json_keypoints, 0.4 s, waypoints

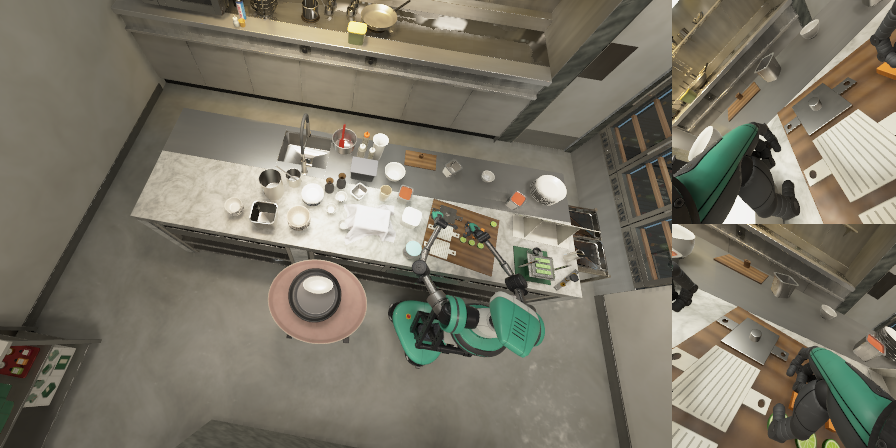R 636 9 115, 3 18 -98, 99 -16 0, 27, tips 16 18 108, 16 76 108, 6 43 73, -10 41 65, -21 39 59. L 672 217 115, 0 1 -100, -98 18 1, 28, tips 16 -17 107, 16 -77 108, 6 -44 74, -10 -40 66, -21 -39 59. Base. Camera -205 880 1925, 37 2 -93, 16 -99 5
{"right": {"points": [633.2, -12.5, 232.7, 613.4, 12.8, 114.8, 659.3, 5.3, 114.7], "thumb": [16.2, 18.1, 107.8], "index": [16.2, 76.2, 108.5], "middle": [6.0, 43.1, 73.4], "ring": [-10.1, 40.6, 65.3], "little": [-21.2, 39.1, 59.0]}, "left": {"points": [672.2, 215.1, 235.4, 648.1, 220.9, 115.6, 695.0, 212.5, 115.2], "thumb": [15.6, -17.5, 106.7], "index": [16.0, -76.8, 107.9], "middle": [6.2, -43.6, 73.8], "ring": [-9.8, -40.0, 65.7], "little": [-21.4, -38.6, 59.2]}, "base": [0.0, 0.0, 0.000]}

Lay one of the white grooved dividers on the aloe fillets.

{"right": {"points": [632.4, -12.7, 165.1, 613.0, 13.7, 47.3, 659.5, 5.7, 47.3], "thumb": [16.2, 17.2, 106.2], "index": [16.5, 76.0, 107.2], "middle": [6.0, 43.3, 73.9], "ring": [-10.1, 40.4, 65.8], "little": [-21.3, 39.6, 59.4]}, "left": {"points": [671.1, 214.8, 165.1, 647.5, 220.5, 45.2, 694.3, 212.1, 45.0], "thumb": [16.6, -17.5, 106.7], "index": [16.0, -75.8, 107.9], "middle": [6.2, -42.8, 74.3], "ring": [-9.8, -40.0, 66.7], "little": [-21.0, -38.7, 58.5]}, "base": [0.0, 0.1, 0.000]}
